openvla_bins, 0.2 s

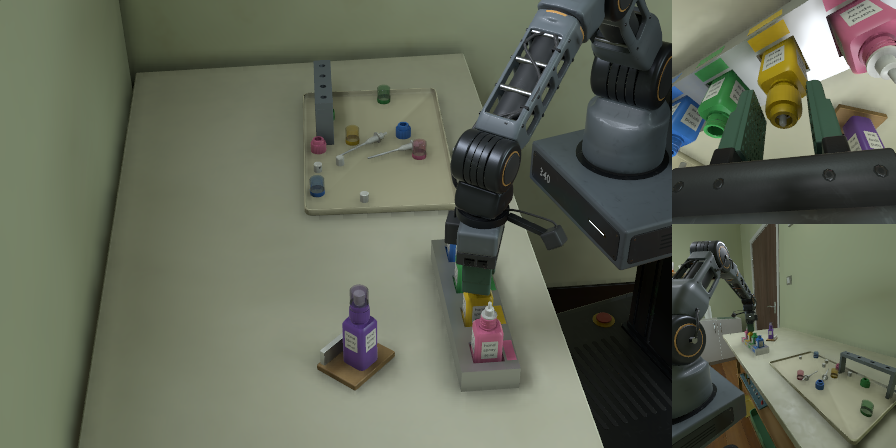R 198 70 1554, 3 81 59, -25 58 -78, 37. Base. Camera 1082, -3 -81 -58

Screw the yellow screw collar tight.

128 128 128 130 179 164 100 128 128 128
